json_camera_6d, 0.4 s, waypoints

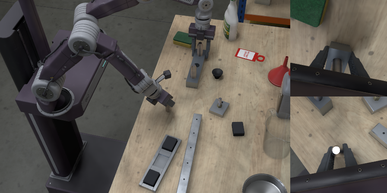R 95 20 1639, 42 28 86, 69 52 -51, 24. L 252 -194 1849, 2 77 64, 96 17 -24, 50. Camera 1321, -7 -65 -76
{"right": {"position": [0.095, 0.020, 1.639], "rotation": [0.590, -0.807, -0.020, 0.691, 0.517, -0.505], "gripper": 0.024}, "left": {"position": [0.252, -0.194, 1.849], "rotation": [0.289, -0.616, 0.733, 0.957, 0.167, -0.237], "gripper": 0.050}}

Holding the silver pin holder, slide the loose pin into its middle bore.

{"right": {"position": [0.084, -0.047, 1.658], "rotation": [0.574, -0.819, -0.018, 0.686, 0.493, -0.536], "gripper": 0.012}, "left": {"position": [0.251, -0.193, 1.849], "rotation": [0.289, -0.616, 0.733, 0.957, 0.168, -0.237], "gripper": 0.037}}
